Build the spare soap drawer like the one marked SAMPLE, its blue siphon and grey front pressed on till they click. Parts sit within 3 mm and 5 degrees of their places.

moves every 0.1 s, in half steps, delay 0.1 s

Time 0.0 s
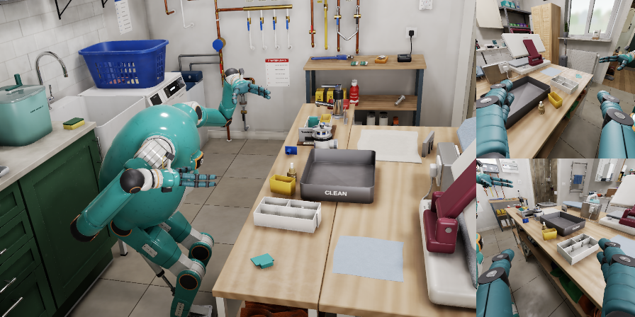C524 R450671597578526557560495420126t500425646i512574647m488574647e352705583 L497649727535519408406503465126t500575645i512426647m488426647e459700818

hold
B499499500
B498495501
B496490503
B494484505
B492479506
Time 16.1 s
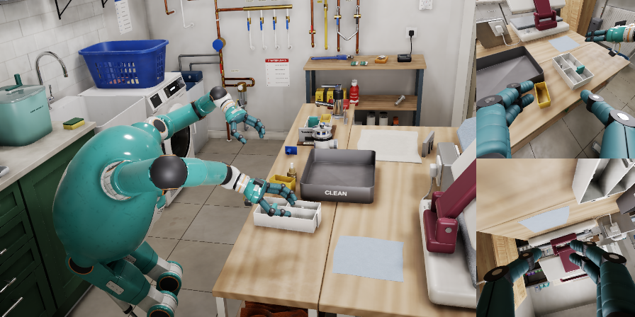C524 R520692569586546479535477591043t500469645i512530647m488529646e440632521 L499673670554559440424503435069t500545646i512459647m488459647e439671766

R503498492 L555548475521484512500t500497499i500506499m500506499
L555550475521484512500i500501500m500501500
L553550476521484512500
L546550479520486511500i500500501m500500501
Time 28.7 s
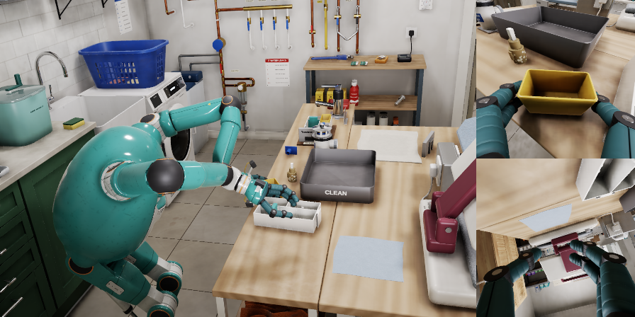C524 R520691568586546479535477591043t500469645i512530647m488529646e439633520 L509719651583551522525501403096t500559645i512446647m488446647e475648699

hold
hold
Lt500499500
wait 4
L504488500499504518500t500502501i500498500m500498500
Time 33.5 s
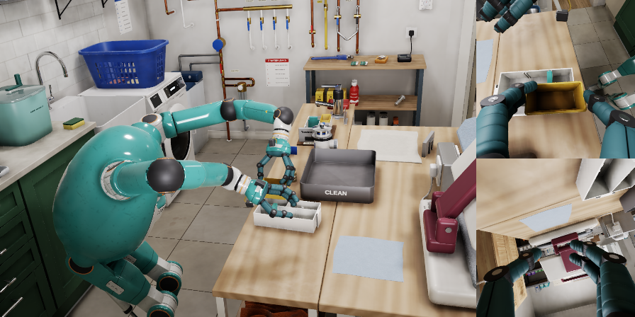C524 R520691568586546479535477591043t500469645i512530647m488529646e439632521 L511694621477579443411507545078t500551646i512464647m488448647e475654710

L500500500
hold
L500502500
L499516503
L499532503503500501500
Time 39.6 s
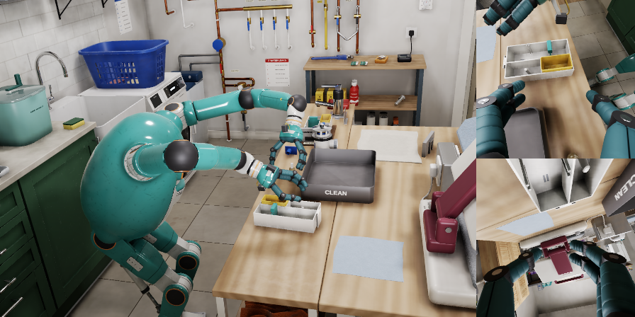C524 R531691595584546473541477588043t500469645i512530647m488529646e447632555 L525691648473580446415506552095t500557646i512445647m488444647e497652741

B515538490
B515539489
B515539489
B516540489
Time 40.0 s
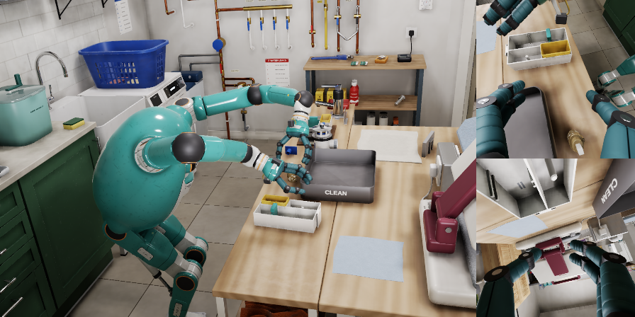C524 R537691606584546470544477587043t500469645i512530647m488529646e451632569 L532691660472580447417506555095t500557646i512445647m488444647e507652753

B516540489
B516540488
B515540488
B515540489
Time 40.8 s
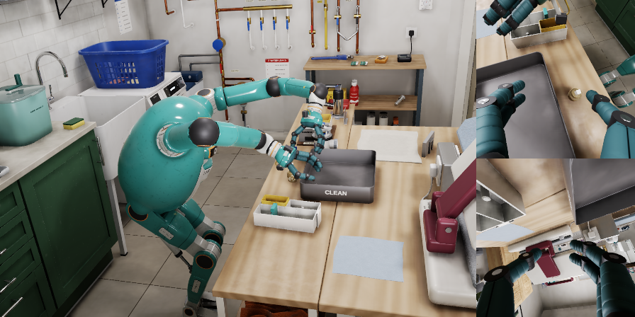C524 R549691630581546464550477583043t500469645i512530647m488529646e461632598 L549691684468580449421506560095t500557646i512445647m488444647e529652778

B514536490
B513535490
B513534491
B513532491
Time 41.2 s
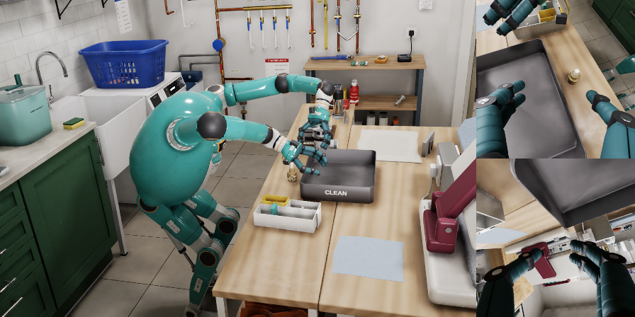C524 R554691639580546462552477582043t500469645i512530647m488529646e466632610 L556691693467580450422506563095t500557646i512445647m488444647e540652788

B512530491
B511528492
B510526493
B509524493
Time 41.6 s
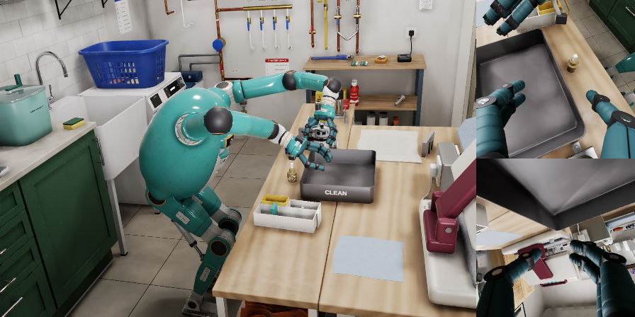C524 R560691647579546460554477581043t500469645i512530647m488529646e470632620 L562691701465580451424506564095t500557646i512445647m488444647e548652796

B508522494
B508520495
B507518495
R500500500 B506516495
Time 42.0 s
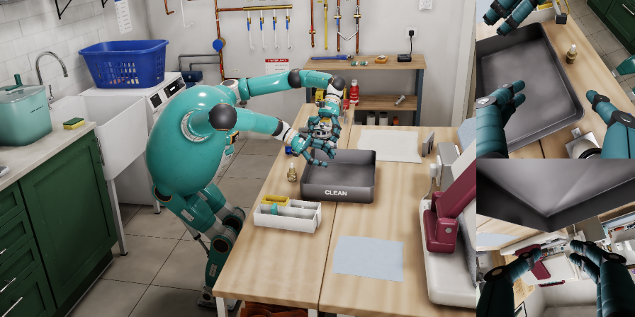C524 R564691654578546458556477580043t500469645i512530647m488529646e473632627 L568691707464580452425506566095t500557646i512445647m488444647e555652802

B505513496
B504510498
B503507498
B502505499
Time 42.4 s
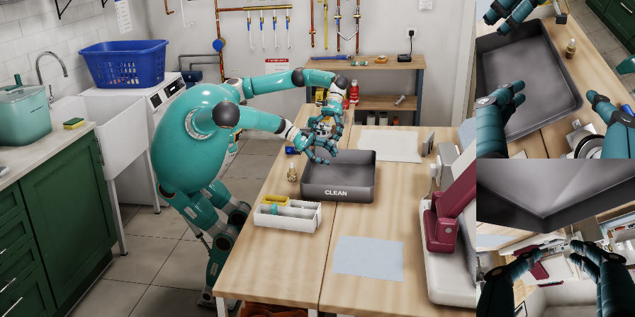C524 R566691657578546458557477579043t500469645i512530647m488529646e475632631 L570691710464580452426506567095t500557646i512445647m488444647e558652805

hold
hold
hold
hold
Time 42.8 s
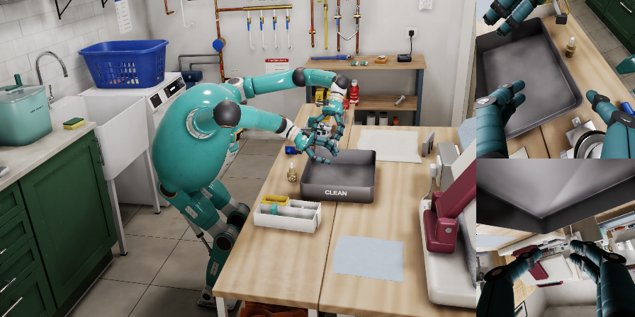C524 R566691657578546458557477579043t500469645i512530647m488529646e475632632 L570691711464580452426506567095t500557646i512445647m488444647e558652805

hold
L492500510t500499500i500501500m500502500
L480502520502500499500t500491500i500510500m500510500
L471504528505500496500t500489500i500512500m500512500
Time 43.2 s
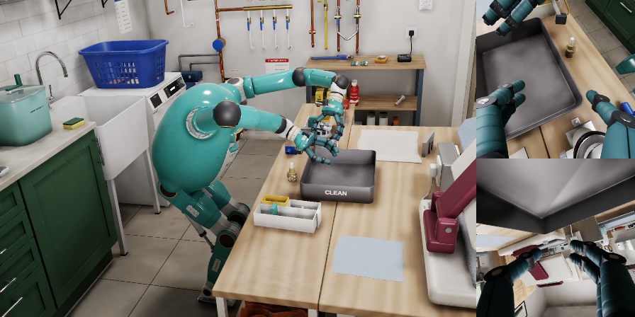C524 R566691657578546458557477579043t500469645i512530647m488529646e475632632 L568691713464580452426506567091t500555646i512447647m488447647e558652808

L465504533507498492500t500490500i500512500m500512500
L459502540509498491500t500493500i500512500m500512500
L454502545511498491500i500512500m500512500
L451504546510498489500t500495500i500512500m500512500
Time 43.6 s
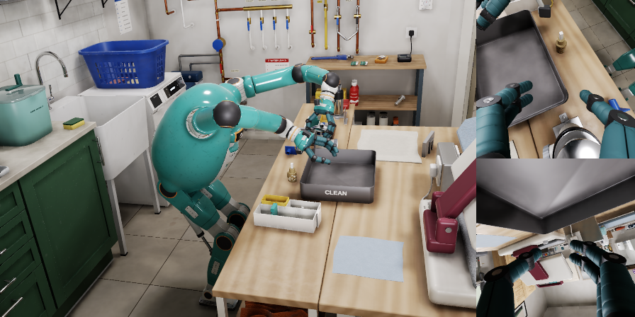C524 R566691657578546458557477579043t500469645i512530647m488529646e475632632 L561692720469585456425507566068t500545646i512460647m488460647e558648818

L451506546512500488500t500494500i500512500m500512500e489472544
L452506548513498490500t500491500i500512500m500512500e488468536
L453506546513498490500t500489500i500505500m500505500e487470534
L451510546513498490500t500488500i500505500m500505500
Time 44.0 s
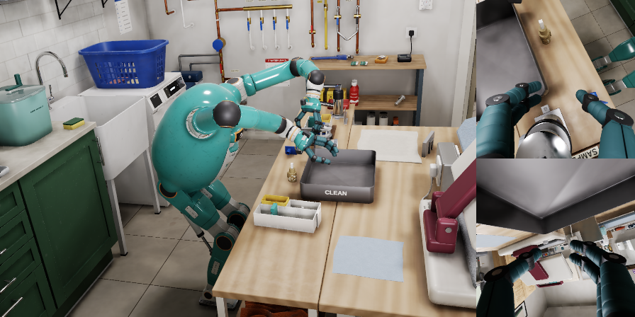C524 R566691657578546458557477579043t500469645i512530647m488529646e475632632 L551693730478590463425508565047t500538646i512474647m488473647e555642827

L453514546513498490500i500501500m500501500
L454516545511498491500t500497499i500505499m500505499
L457518541511500491500t500496499i500501500m500502500
L464522536509500491500t500496499i500502500
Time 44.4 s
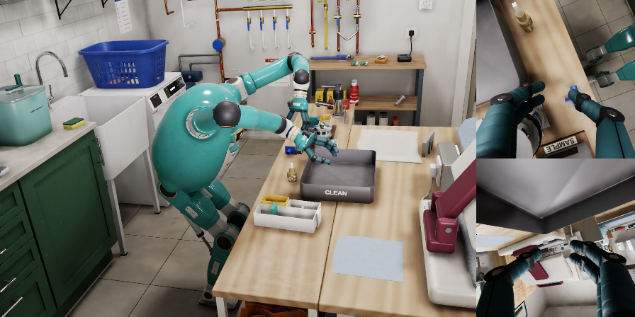C524 R566691657578546458557477579043t500469645i512530647m488529646e475632632 L541696740486595471424508565034t500528646i512477646m488477646e553638832

L469526529507500492500t500492498i500504499m500504499
L479530521505498496500t500499500i500501500m500501500
L488530512504498498500t500500501i500499500m500499500e499498503
L494528507t500501501e502504499
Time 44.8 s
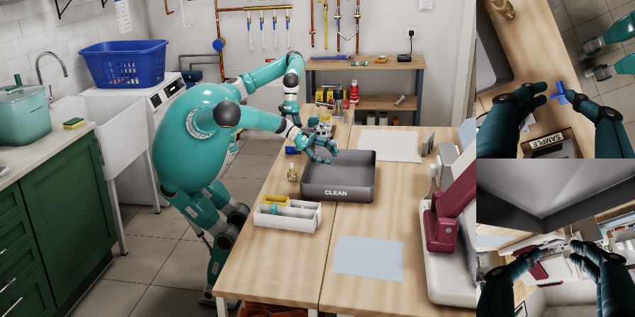C524 R566691657578546458557477579043t500469645i512530647m488529646e475632632 L535703746491597476424509565028t500524645i512479646m488479646e552638834

L498520501e504508498
L500512500
hold
L500500500
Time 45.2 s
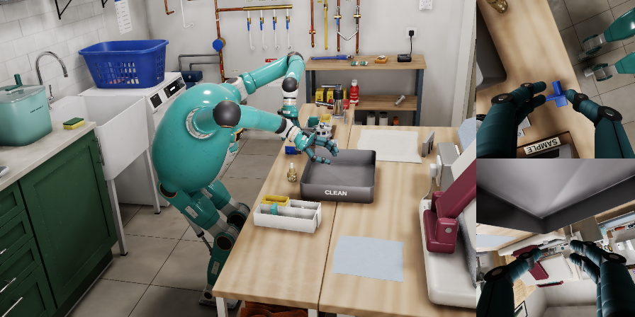C524 R566691657578546458557477579043t500469645i512530647m488529646e476632632 L535705746490597476424509565030t500524645i512478646m488477646e553639834

hold
L500504500
L499522498
L498542495
L498554495503500501500
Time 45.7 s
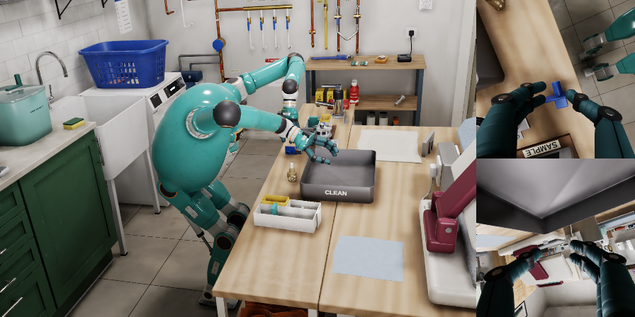C524 R566691657578546458557477579043t500469645i512530647m488529646e476632632 L534710746490597476424509565030t500524645i512478646m488477646e554642833

L498556495t500496500i500504500m500504500
L498546495t500495500
L498532496t500495500i500505500m500504500e505512491
L499516498t500495500i500505500m500504500e501502493
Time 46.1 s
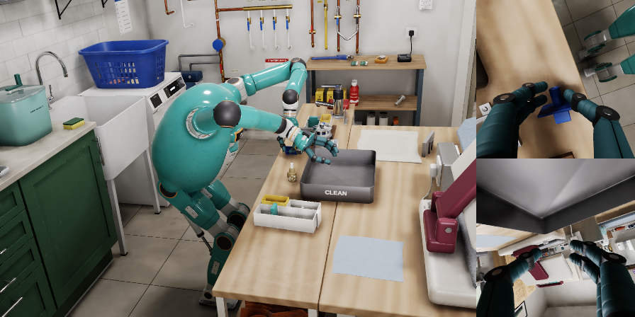C524 R566691657578546458557477579043t500469645i512530647m488529646e476632632 L534720745490597477424508565022t500520645i512481646m488480646e556646830

Lt500495500i500504500m500504500
Lt500495500i500505500m500504500
Lt500495500i500505500m500504500
Lt500500501m500499500
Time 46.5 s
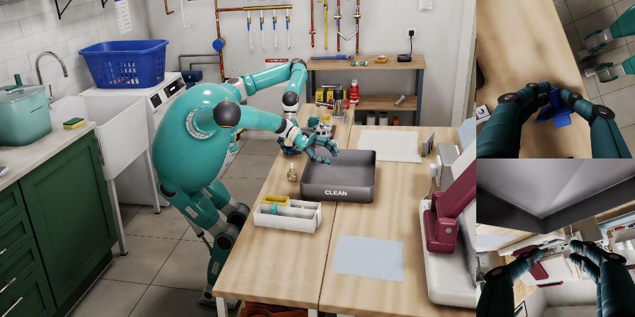C524 R566691657578546458557477579043t500469645i512530647m488529646e475632632 L534720745490597477424508565013t500515646i512486647m488484647e556646829

L500500500t500501500i500505500
Li500505500
Li500505500
Li500506500
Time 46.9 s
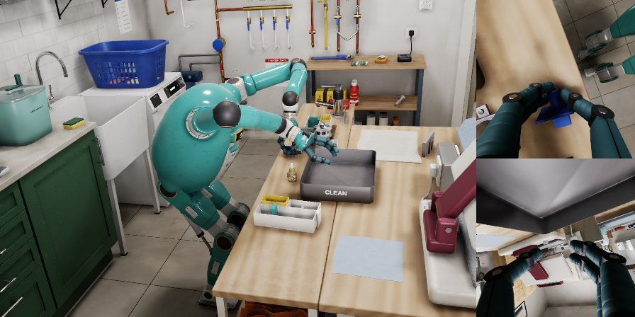C524 R566691657578546458557477579043t500469645i512530647m488529646e475632632 L534720745490597477424508565012t500516646i512491647m488482647e556646829

Lt500498500i500501500
Lt500493498i500504498m500505499
Lt500496500i500503500m500503500
Lt500495500m500505500
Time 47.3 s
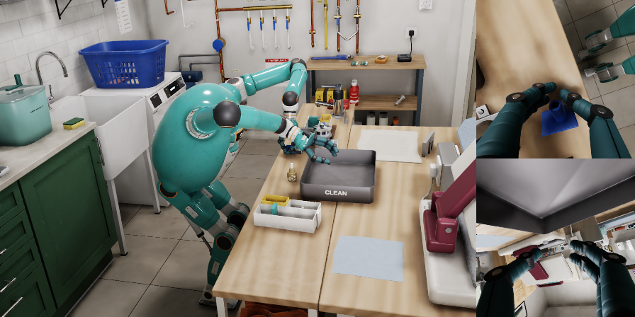C524 R566691657578546458557477579043t500469645i512530647m488529646e475632632 L534720745490597477424508565005t500512645i512495646m488485646e556646829

Lt500496501m500504501
Lt500495500m500504500
Lt500495500m500505500
Lm500506500
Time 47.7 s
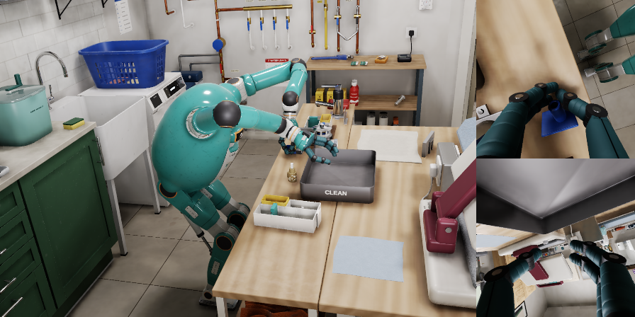C524 R566691657578546458557477579043t500469645i512530647m488529646e475632632 L534720745490597477424508565000t500507646i512496647m488490647e556646829

Lt500498500
Lm500505500
Lt500495498i500504498m500503498
Lt500492496i500506497m500504497
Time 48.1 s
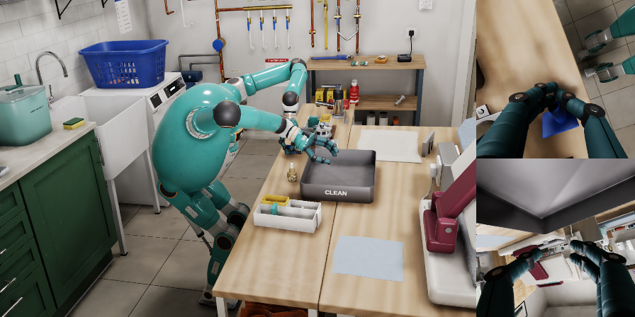C524 R566691657578546458557477579043t500469645i512530647m488529646e475632632 L534720745490597477424508565000t500506646i512496647m488494647e556646829

Lt500495497i500504498m500502498
Lt500495498i500504498m500502499
Lt500494498i500505498m500503499
hold
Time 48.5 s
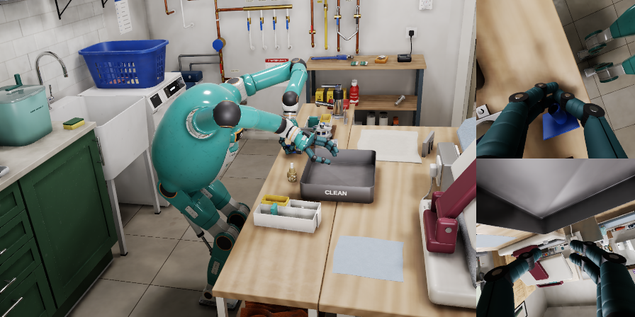C524 R566691657578546458557477579043t500469645i512530647m488529646e475632632 L534720745490597477424508565000t500504645i512496647m488494646e556646829

Lt500495498
Lt500497498i500504498m500502499
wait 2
Lt500498499i500502499m500500499
Lt500508500i500492500m500492501
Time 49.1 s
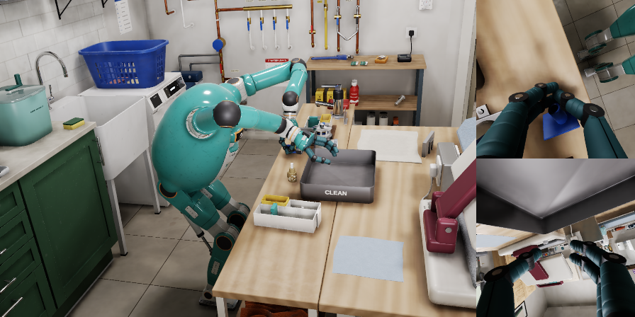C524 R566691657578546458557477579043t500469645i512530647m488529646e475632632 L534720745490597477424508565000t500504645i512496647m488494645e556646829

Lt500514500i500484500m500486501
Lt500519500i500486499m500482501
Lt500516501i500485501
hold
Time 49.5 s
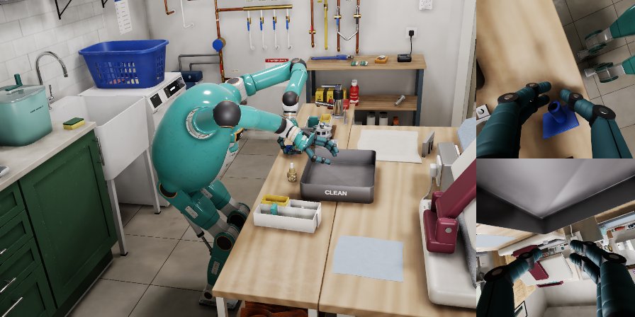C524 R566691657578546458557477579043t500469645i512530647m488529646e475632632 L534720745490597477424508565024t500521645i512482646m488479646e556646829

Lm500497500
Li500497500
hold
hold
L503494507507488497500
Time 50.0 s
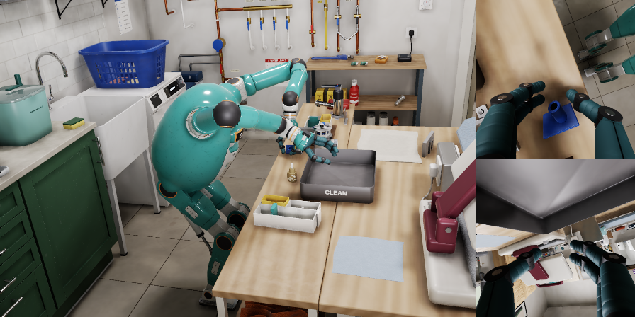C524 R566691657578546458557477579043t500469645i512530647m488529646e475632632 L534720745490597477424508565033t500525646i512476647m488476646e556646829

L508488514515478493500
L508488514515478493500
L505492511512484497500
L502496505507492497500
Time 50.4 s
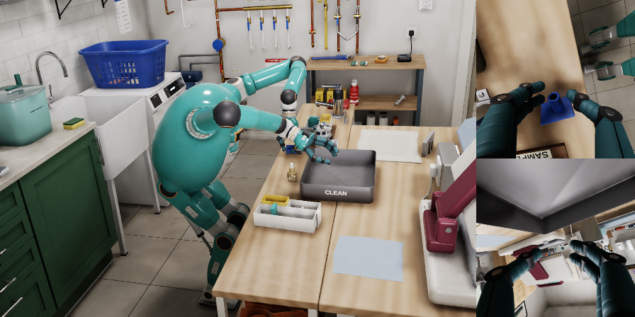C524 R566691657578546458557477579043t500469645i512530647m488529646e475632632 L536718748497599485416505554033t500525646i512476647m488476646e555643827

hold
L500498500500500500500
Lt500495500i500505500m500504500
Lt500494500m500505500
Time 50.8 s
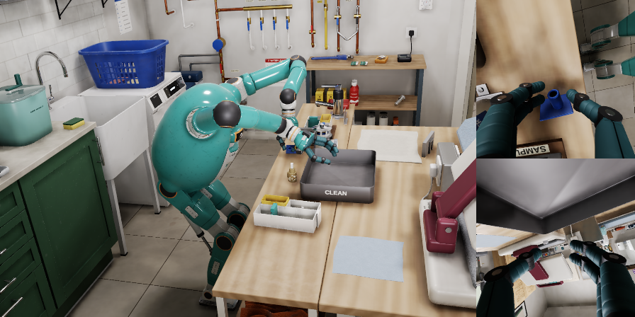C524 R566691657578546458557477579043t500469645i512530647m488529646e475632632 L536718748498599486416505553032t500525646i512476647m488476646e555642826

L500502500t500494500i500505500
Lt500494500i500505500m500505500
Lt500494500i500505500m500505500
Lt500494500i500505500m500505500
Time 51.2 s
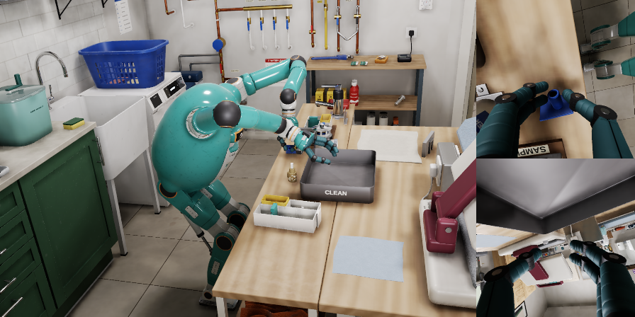C524 R566691657578546458557477579043t500469645i512530647m488529646e475632632 L536718748498599486416505553016t500516646i512483647m488483647e555642827

Lt500494500i500506500m500505500
Lt500499500i500506500m500499500
Lt500496498i500502499m500503499
Lt500491496i500504498m500507497
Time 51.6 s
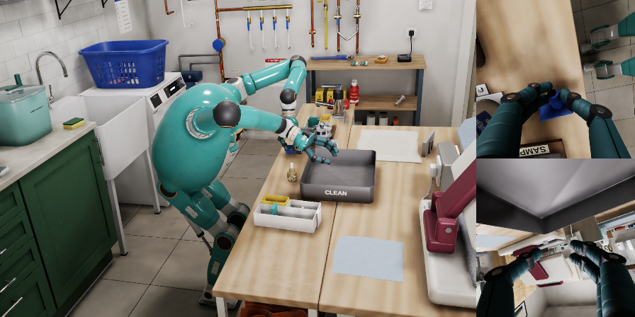C524 R566691657578546458557477579043t500469645i512530647m488529646e475632632 L536718748498599486416505553012t500514646i512488647m488483647e555642827

Lt500487494i500507496m500512496
Lt500487494m500513495
Li500506498m500514495
Li500503499m500515495
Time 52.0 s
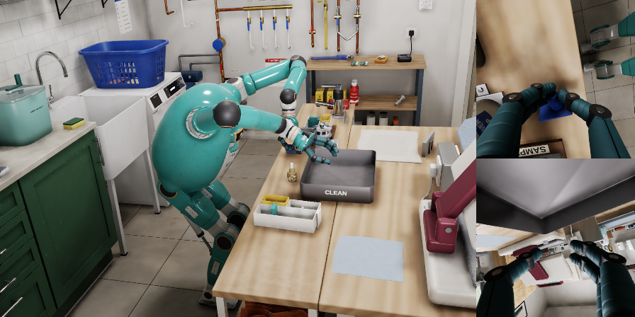C524 R566691657578546458557477579043t500469645i512530647m488529646e475632632 L536718748498599486416505553006t500511644i512493644m488483647e555642827

hold
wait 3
R493494510504500498500t500502500i500499500m500499500 L501474497
R488488521508500499500t500506499i500496499m500496499 L504450494498496501500
R482484528517498499500t500502500i500499500m500499500 L508444490494476505500e488470512
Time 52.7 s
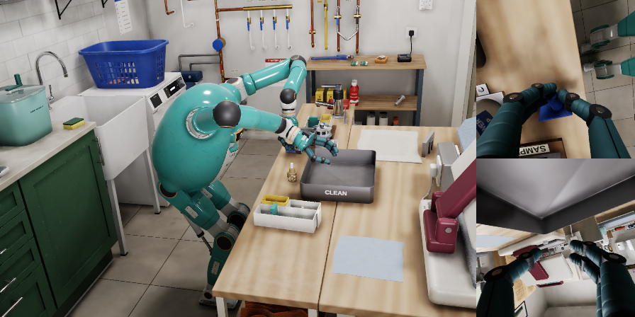C524 R565691658578546459557475579042t500470645i512530647m488529646e475632632 L536714747498599486415505553005t500511644i512493644m488483647e555640827

R480482529528498498500i500499500 L509454487488454508500
R480482529534500498500t500498501 L510464484485442511500i500501500m500516494
R480482529539500498500t500498500 L509474485484440514500
R482482528541500499500t500499500 L510478484483440516500
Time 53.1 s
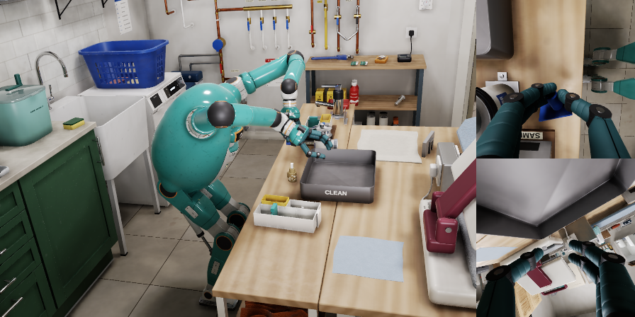C524 R561687665579553469556458572039t500472646i512528646m488527646e468632629 L538705744498597476402503521005t500511644i512493644m488483647e552636832

R481482531541500499500 L510478484483440516500e491492519
R481482531540500502500 L510478484484440518500e491490519
R481482531541502503500 L510478484483440521500e492494521
R481482531542502505500 L512480483482442523500e493498519
